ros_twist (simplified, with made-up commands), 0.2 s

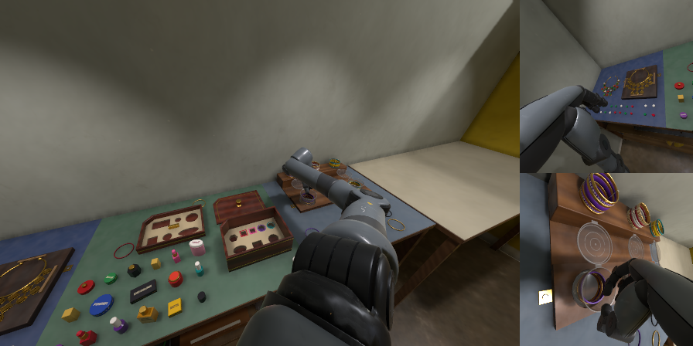R 218 -789 80, -33 28 -90, -3 -96 -29, 4, tips 17 32 107, 25 61 108, 6 44 75, -13 40 66. L 537 273 383, 0 0 -100, -100 0 0, 96, tips 17 13 122, 29 -106 123, 6 -107 125, -18 -107 121. Base. Head -60 33. Camera 94 -78 643, 42 -73 -55, -87 -50 0

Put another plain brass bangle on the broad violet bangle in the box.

right_twist: {linear: {x: 0.139, y: 0.085, z: 0.076}, angular: {x: -0.01, y: -0.13, z: 0.35}}
right_gripper: {position: 0.004}
right_thumb: {thumb_x: 0.000, thumb_y: 0.000, thumb_z: 0.000}
right_index: {index_x: 0.000, index_y: 0.000, index_z: 0.000}
right_middle: {middle_x: 0.000, middle_y: 0.000, middle_z: 0.000}
right_ring: {ring_x: 0.000, ring_y: 0.000, ring_z: 0.000}
left_twist: {linear: {x: 0.000, y: 0.000, z: 0.000}, angular: {x: 0.00, y: 0.00, z: 0.00}}
left_gripper: {position: 0.096}
left_thumb: {thumb_x: 0.000, thumb_y: 0.000, thumb_z: 0.000}
left_index: {index_x: 0.000, index_y: 0.000, index_z: 0.000}
left_middle: {middle_x: 0.000, middle_y: 0.000, middle_z: 0.000}
left_ring: {ring_x: 0.000, ring_y: 0.000, ring_z: 0.000}
cmd_vel: {linear: {x: 0.000, y: 0.000}, angular: {z: 0.00}}
head: {pan: 0.00, tilt: 0.00}
